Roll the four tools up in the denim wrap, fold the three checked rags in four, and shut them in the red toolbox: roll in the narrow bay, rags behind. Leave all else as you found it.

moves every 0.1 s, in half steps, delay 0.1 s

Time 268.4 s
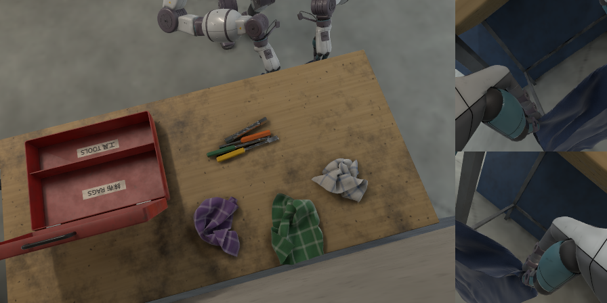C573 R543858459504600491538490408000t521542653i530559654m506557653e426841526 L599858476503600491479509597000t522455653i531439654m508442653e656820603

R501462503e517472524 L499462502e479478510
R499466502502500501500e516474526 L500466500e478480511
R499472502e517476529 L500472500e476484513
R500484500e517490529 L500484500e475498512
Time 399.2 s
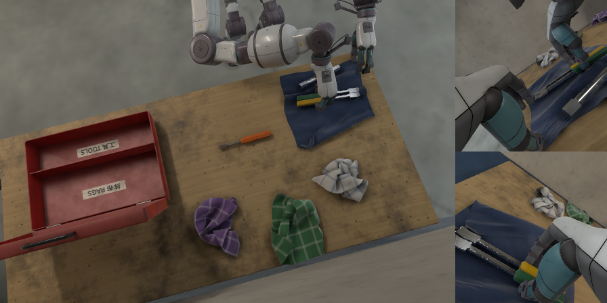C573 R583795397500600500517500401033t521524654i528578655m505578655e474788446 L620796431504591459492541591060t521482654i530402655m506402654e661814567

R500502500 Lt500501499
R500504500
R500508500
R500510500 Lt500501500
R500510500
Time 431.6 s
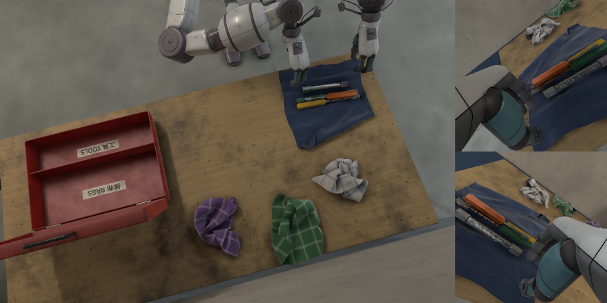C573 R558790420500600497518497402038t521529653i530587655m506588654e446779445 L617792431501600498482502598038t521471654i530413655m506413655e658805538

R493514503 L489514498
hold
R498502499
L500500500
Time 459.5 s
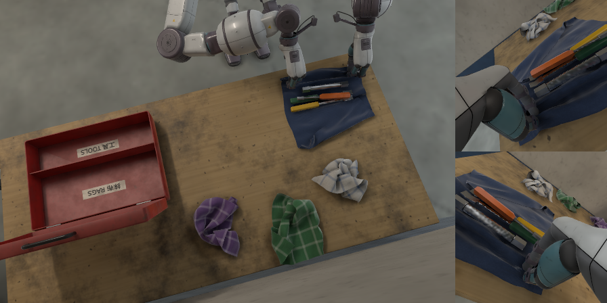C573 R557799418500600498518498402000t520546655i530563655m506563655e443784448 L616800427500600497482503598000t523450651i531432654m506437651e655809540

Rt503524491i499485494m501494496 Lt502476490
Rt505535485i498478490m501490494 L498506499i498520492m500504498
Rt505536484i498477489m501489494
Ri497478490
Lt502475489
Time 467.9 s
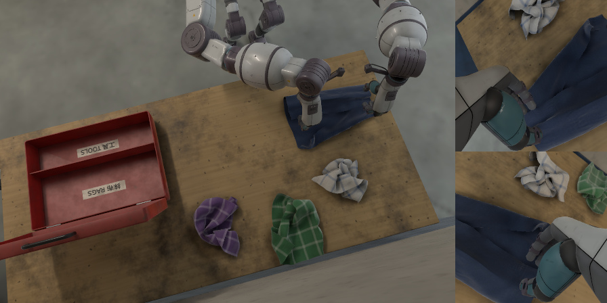C573 R565786380491589545517546413036t521529653i530586654m506586654e471761436 L622786391491586550485449584036t522470653i530414655m506414654e644762491

R511488466478490492500 L501490491476496493500
R515494464474488492500 L500494490472496495500
R513496463472488491500 L501498491469496496500
R515496464472488491500 L501496491467494494500e533524537
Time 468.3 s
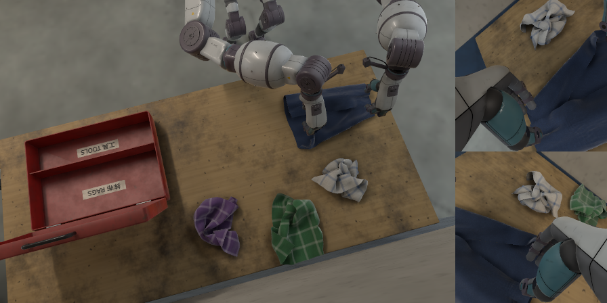C573 R567784373493594532524533409036t521529653i530586654m506586654e470759435 L622783388493593536481463591036t522470653i530414655m506414654e648765495

R515496464472486491500 L500496493468494493500
R515496464471486492500 L498496492468494493500
R513498467474488492500 L498498492472496495500
R510500471478490492500 L500498493475496495500
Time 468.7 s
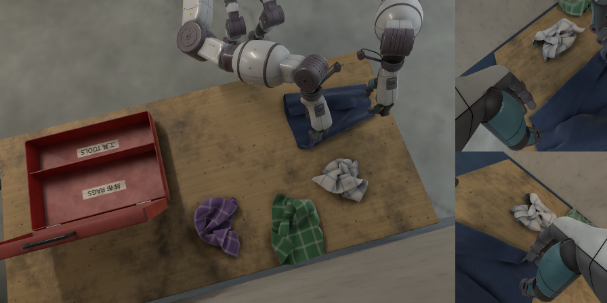C573 R571783365496599513535513407036t521530653i530586654m506586654e467761436 L623783385497599514476486596036t522470653i530414655m506414654e654770502

R508500478485494494500 L501498496482498497500
R505500486489496498500 L499500497488498499500
R502500494494498498500
L500502500498500499500
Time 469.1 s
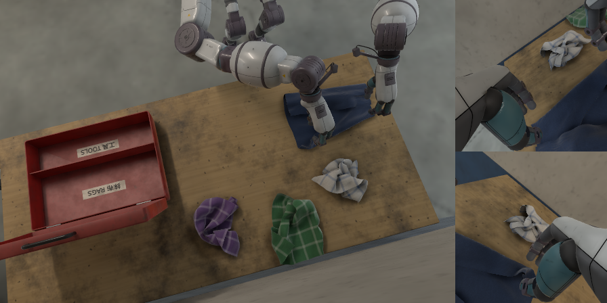C573 R573782360500600501540501408036t521530653i530586654m506586654e465762436 L623782384499600500473499596036t522470653i530414655m506414654e656774506

R500500500
hold
Rt500501500m500499500 Li500501500
R501502496501500498500i500499500 L497504498499500502500t500499500
R503508492502498497500 L495508497498498503500
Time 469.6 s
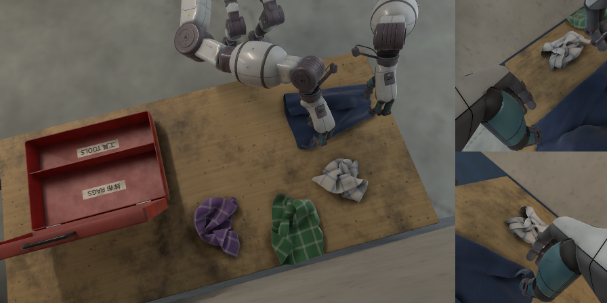C573 R573783360500600500540500408036t521530653i530586654m506586654e465763437 L623783383500600500473500596036t522470653i530414655m506414654e656774506

R505516486502498494500 L490518493495496504500
R508520481500496493500 L488524489494496505500
R510524478501496491500 L485530487493496507500
R511528481501496491500 L486532488493496507500
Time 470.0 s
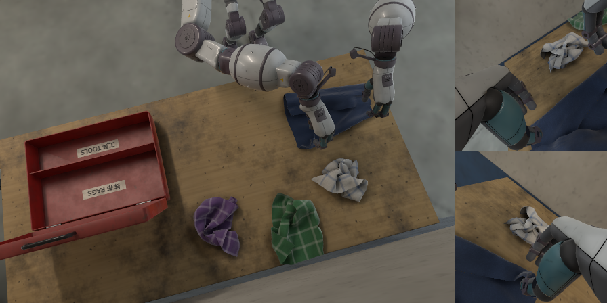C573 R574785357503600501541499409035t521530653i530585654m506585654e465764437 L621786382497600497472502596035t522470653i530415655m506414654e655777507

R507532486500498493500e499512504 L488532492495496504500
R504530491499500494500 L492528494496496502500
R502524494499500497500 L495524497
R501522498 L496524499499500502500
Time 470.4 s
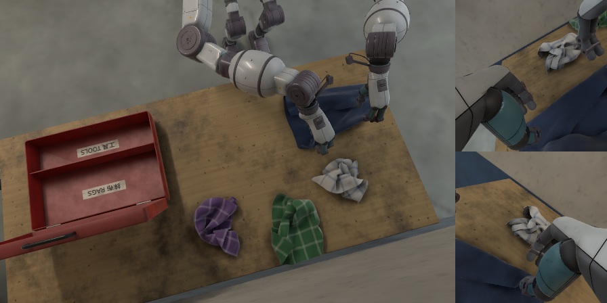C573 R576791354508600501543498410035t521530653i530585654m506585654e466767438 L619792380494600493469505595035t522470653i530415655m506414654e653781508

R500514500 L498516499
R500510500 L500510500
L500504500
hold
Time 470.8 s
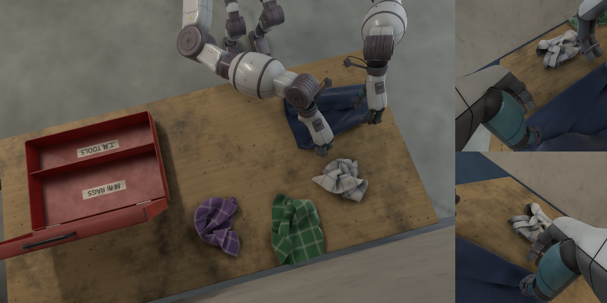C573 R576794354509600502543498410035t521530653i530585654m506585654e466769438 L618795380493599492469505595035t522470653i530415655m506414654e653783509

hold
R500500500
hold
hold
R500504500 L500504500
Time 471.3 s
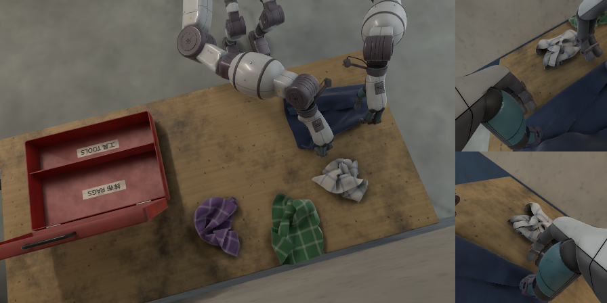C573 R576794354509600502543498410035t521530653i530585654m506585654e466769438 L618796380493599492469505595035t522470653i530415655m506414654e653784509

R503510499 L501508498
R503514499 L501512498
R503512499 L501510498
L500506500
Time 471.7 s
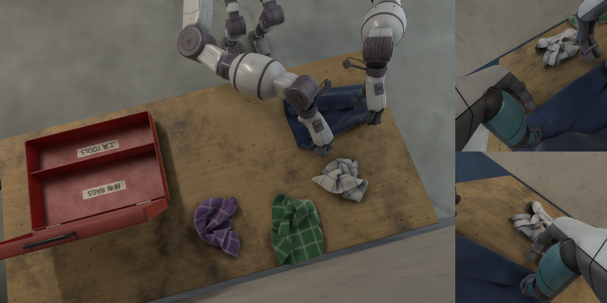C573 R577796354509600502543498410035t521530653i530585654m506585654e466770439 L618797379493599492469505595035t522470653i530415655m506414654e653784509

R500502500 L500502500
hold
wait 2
R500504500 L500504500
R500506500 L500506500
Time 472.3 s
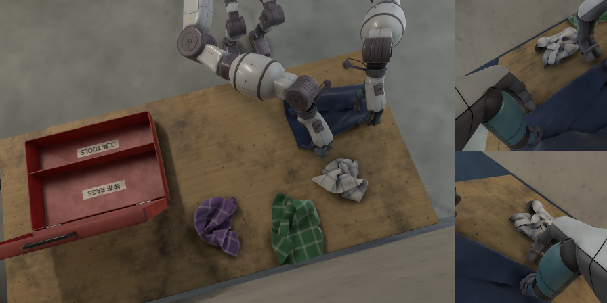C573 R577797354509600502543498410035t521530653i530585654m506585654e466770439 L618798379493599492469505595035t522470653i530415655m506414654e653785510

R500510500 L500510500
R500512500 L500512500
R500512500 L500512500
R500508500 L500508500
